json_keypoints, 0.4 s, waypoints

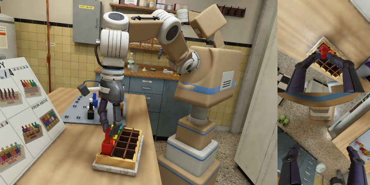R 279 50 1140, 0 0 -100, 0 100 0, 126, tips 0 -74 146, 0 74 147. L -60 777 974, 0 0 -100, 99 -15 0, 10, tips 0 13 145, 0 -13 146. Base. Camera -418 1071 1223, 64 -72 -27, -73 -68 10
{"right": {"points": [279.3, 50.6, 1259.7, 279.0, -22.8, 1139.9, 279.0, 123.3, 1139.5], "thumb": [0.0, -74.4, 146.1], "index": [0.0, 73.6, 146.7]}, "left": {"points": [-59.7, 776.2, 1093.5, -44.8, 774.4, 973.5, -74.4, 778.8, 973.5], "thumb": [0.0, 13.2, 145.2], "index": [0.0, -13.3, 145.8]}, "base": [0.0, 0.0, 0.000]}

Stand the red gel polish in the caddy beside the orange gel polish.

{"right": {"points": [279.2, 50.7, 1259.7, 279.1, -22.6, 1139.8, 279.0, 123.5, 1139.5]}, "left": {"points": [-59.5, 776.5, 1082.4, -49.5, 775.5, 962.4, -69.3, 778.5, 962.4], "thumb": [0.0, -0.8, 138.9], "index": [0.0, 8.2, 135.9]}}
